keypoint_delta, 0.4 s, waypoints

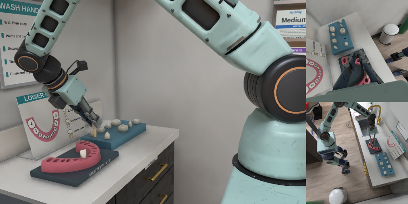R -187 231 809, 36 75 55, 84 0 -54, 14. Base. Camera 1232, 0 21 98, 100 1 0

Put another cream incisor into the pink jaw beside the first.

R491520447509501494499501500 B500500500
